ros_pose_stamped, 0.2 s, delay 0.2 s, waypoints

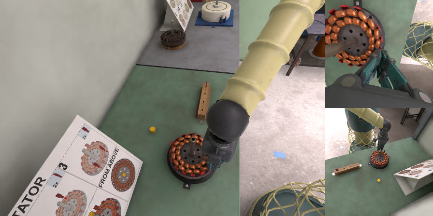R 549 205 87, 0 -1 -100, -98 -19 0, 2. Camera 499 455 640, 45 -47 -76, -79 -61 -9
pose: {position: {x: 0.5487, y: 0.2046, z: 0.0872}, orientation: {x: 0.771, y: -0.637, z: 0.002, w: 0.005}}
gripper: {position: 0.0021}

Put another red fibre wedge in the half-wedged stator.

pose: {position: {x: 0.5486, y: 0.2050, z: 0.0728}, orientation: {x: 0.775, y: -0.632, z: 0.001, w: 0.002}}
gripper: {position: 0.0000}
